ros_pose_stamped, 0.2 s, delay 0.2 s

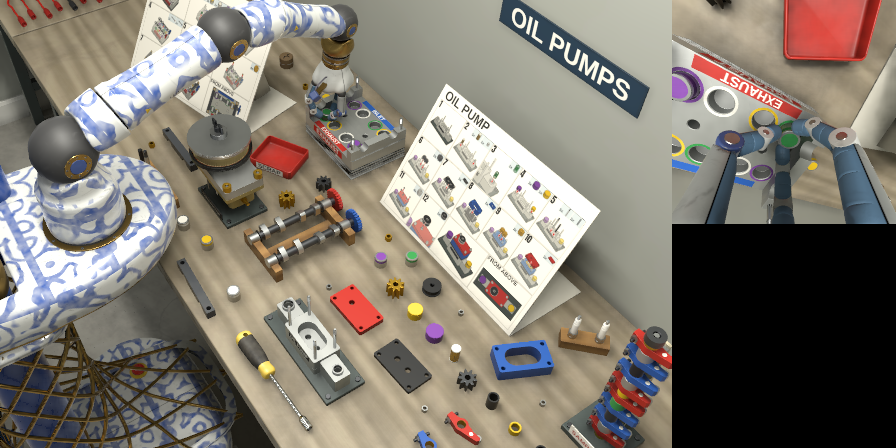R 667 131 75, -6 9 -99, 1 100 9, 19, tips 0 -12 146, 18 8 146, -19 9 148. Base. Camera -84 -1035 1236, 37 56 -74, 84 -55 1
pose: {position: {x: 0.6667, y: 0.1308, z: 0.0751}, orientation: {x: -0.002, y: -0.999, z: -0.043, w: 0.030}}
gripper: {position: 0.0192}
thumb: {thumb_x: 0.0000, thumb_y: -0.0119, thumb_z: 0.1456}
index: {index_x: 0.0185, index_y: 0.0080, index_z: 0.1462}
middle: {middle_x: -0.0189, middle_y: 0.0088, middle_z: 0.1483}
base: {forward: 0.0000, left: 0.0000, turn_left: 0.000}

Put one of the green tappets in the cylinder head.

pose: {position: {x: 0.6664, y: 0.1305, z: 0.0754}, orientation: {x: -0.002, y: -0.999, z: -0.043, w: 0.030}}
gripper: {position: 0.0213}
thumb: {thumb_x: 0.0000, thumb_y: -0.0119, thumb_z: 0.1467}
index: {index_x: 0.0228, index_y: 0.0119, index_z: 0.1465}
middle: {middle_x: -0.0211, middle_y: 0.0108, middle_z: 0.1482}
base: {forward: -0.0001, left: 0.0000, turn_left: 0.000}
